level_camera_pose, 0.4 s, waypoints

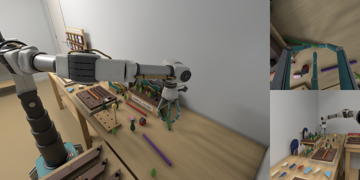R 170 503 580, 4 100 0, -29 1 -96, 29, tips 0 -21 199, 18 11 200, -17 10 199. Base. Camera 554, -1 48 88, 100 2 0
R542626395504600500471501404029t500500500i500500500m500500500 B500500500

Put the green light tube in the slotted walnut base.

R543625399507600500547496412029i500499499
